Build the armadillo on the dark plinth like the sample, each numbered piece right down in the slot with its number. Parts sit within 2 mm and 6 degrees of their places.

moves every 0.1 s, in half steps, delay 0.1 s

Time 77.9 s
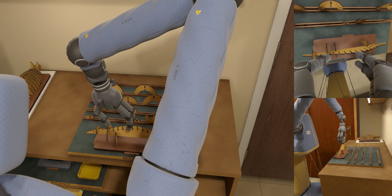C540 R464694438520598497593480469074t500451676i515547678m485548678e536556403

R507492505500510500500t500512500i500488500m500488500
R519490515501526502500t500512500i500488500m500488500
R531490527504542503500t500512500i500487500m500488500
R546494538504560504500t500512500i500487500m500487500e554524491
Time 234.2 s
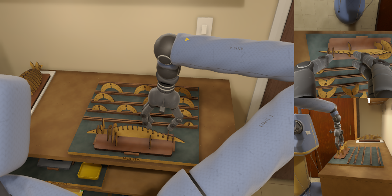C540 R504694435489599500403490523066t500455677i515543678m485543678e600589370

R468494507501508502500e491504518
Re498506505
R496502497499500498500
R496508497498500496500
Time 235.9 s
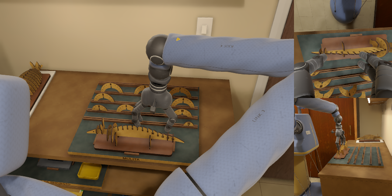C540 R498696436489599500404489527094t500441677i515557678m485558678e596588376

R502516495501502493500i500505502
R502518495500502496500
R500520496500502496500
R496520497501500497500
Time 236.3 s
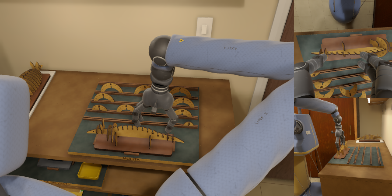C540 R499696436487599501405487528095t500441677i515560678m485558678e598590374

R496522497501500497500
R496524497500500500500t500499500i500502502
R498526496501500502500i500501502
R498526496501502502500e513518494
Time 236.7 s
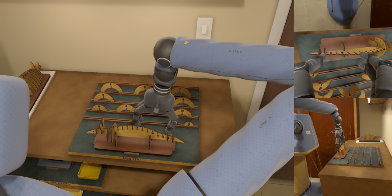C540 R499697436482598502405483528095t500441676i515560678m485558678e600592372

R496528497501502502500i500500503e507514496
R494528496
R494530496t500500501i500499503
R494532496
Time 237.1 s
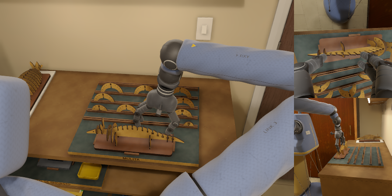C540 R499698436478597503407478528096t500440676i515560678m485558678e603595368

R497498499500500500500i500498503
hold
Ri500497501
Ri500498499
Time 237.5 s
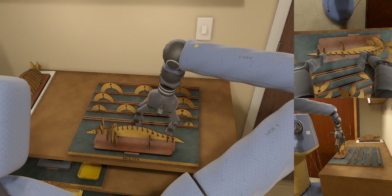C540 R499697436476597502407476528096t500440677i515559680m485558678e605597367

hold
Ri500498499
hold
R497496499i500497499
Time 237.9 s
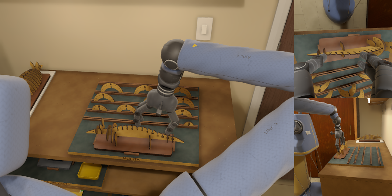C540 R499697436477597503407477528096t500440677i515560679m485558678e604596368

R496486497
R498484496
hold
Ri500501500
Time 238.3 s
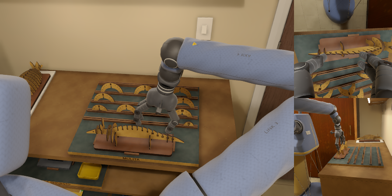C540 R499695436477597503407477528095t500440677i515557678m485558678e604595367

hold
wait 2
R500496500500498500500t500505499i500494500m500495500
R504494503502492499500t500512499i500488500m500488500
R513496507501480497500t500511500i500488500m500488500
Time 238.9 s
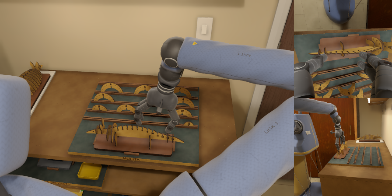C540 R500695436477597502406477527090t500443677i515555678m485555678e604595367

R522498513503466496500t500511500i500488500m500488500e496496502
R535500521504450496500t500511500i500488500m500488500e496490500
R547502526505438493500t500511500i500488500m500488500e492488506
R551506530505430493500t500512500i500488500m500488500e488488513
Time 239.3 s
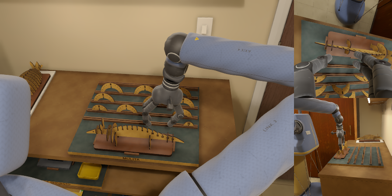C540 R506695440479598498402479497059t500458676i515539678m485540678e603593367

R552508532505426493500t500512500i500488500m500488500e484486517
R554512531505424493500t500512500i500488500m500488500e480486519
R555514530507422492500t500512500i500488500m500488500e480484519
R556518532507422492500t500503500i500499500m500498500e481486521
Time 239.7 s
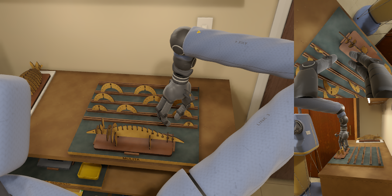C540 R519698447486599492418484445030t500472677i515525678m485525678e600590371

R555520533507422492500t500511496i500492497m500491497e479488524
R553526529507426492500t500505500i500496500m500496500e483492520
R549528527507432492500t500510497i500492498m500491498
R537532520507446492500t500498502i500501501m500501501
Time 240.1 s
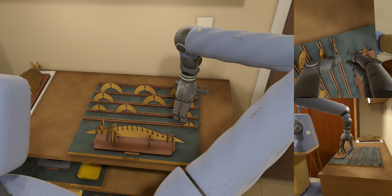C540 R531704454495599491460490409014t500482675i515518677m485518677e596587374

R524536513504462494500t500503499i500497499m500497499
R513538507503480496500t500511496i500491497m500491497
R504536503504492498500t500500501i500501500m500500501
R500528500t500495503i500503502m500504502
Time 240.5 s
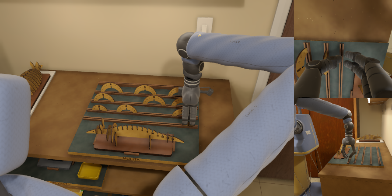C540 R537712457500600492483492402000t500489673i515512675m485511676e595589378

R499518498t500491504
R496508497500500500500
Rt500499500
hold
